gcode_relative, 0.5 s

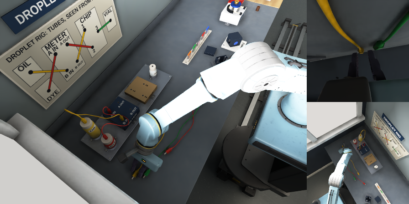R 511 571 873, 2 71 -70, -100 3 1, 22. Camera 351 620 1545, 32 -41 -85, -84 -54 -6

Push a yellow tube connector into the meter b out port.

G91 G1 X-0.1 Y2.8 Z-5.5
